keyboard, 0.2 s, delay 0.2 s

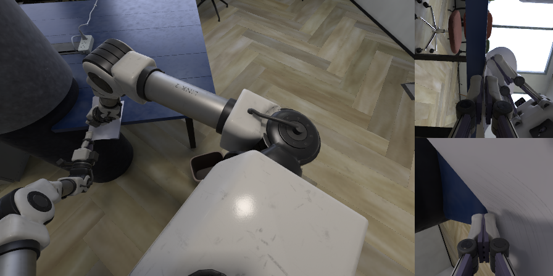R -529 646 436, -77 61 16, 60 79 -13, 0. L -519 664 375, -12 2 99, -1 -100 2, 2. Camera 1414, 0 88 48, 100 0 0

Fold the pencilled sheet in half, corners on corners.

R> a2 f1 w12 L> z2
